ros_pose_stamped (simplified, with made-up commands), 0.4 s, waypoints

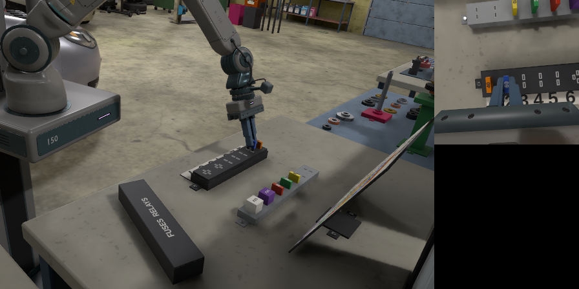R 602 229 61, 38 -11 -92, -29 -96 0, 8. Camera 826 -680 493, -30 85 -44, 91 39 12
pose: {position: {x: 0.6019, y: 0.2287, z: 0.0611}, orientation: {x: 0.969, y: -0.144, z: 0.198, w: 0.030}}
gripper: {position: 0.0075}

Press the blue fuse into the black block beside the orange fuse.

pose: {position: {x: 0.6019, y: 0.2283, z: 0.0482}, orientation: {x: 0.969, y: -0.144, z: 0.199, w: 0.029}}
gripper: {position: 0.0000}
